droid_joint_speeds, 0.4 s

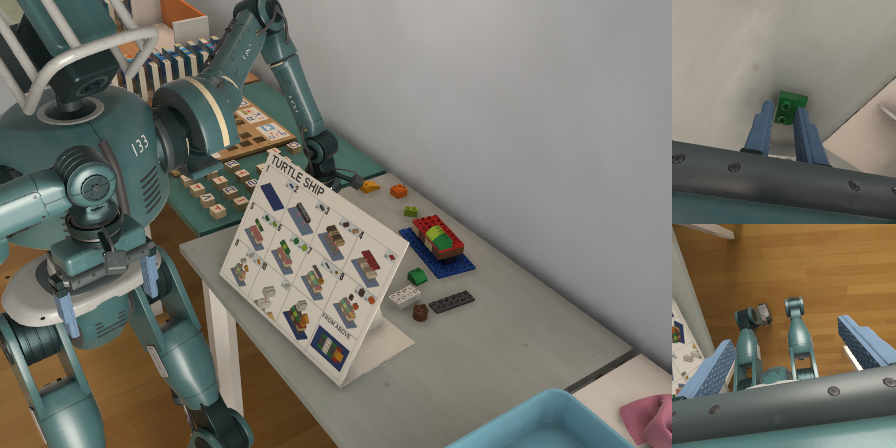R joints 116 40 -87 120 -62 97 -98, 330 -123 1112, 0 0 -100, 0 -100 0, 110. L joints 52 129 -118 119 -97 28 8, 39 531 792, 1 1 -100, 32 -95 0, 23. Torso joints 387. Base. Camera 1105 -446 1795, -59 57 -57, 69 73 1

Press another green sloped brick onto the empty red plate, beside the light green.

[0.00, 0.00, 0.00, 0.00, 0.00, 0.00, 0.00, 0.00, 0.00, 0.00, 0.00, 0.00, 0.00, 0.00, 0.00, 0.99, 0.000, 0.000, 0.000, 0.000]
